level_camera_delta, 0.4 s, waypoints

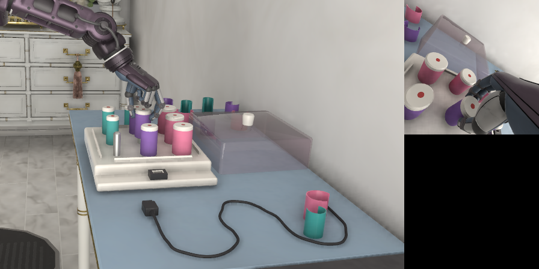R -108 311 1117, 0 100 1, 100 0 -9, 28, tips 12 18 105, 20 59 105, 6 59 105, -9 35 47, -18 36 42. Base. Camera 418, 2 30 95, 100 -7 0

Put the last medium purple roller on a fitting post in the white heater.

R500516500500500500485t501504499i500497499m500497499r500499501l500500500 B500500500
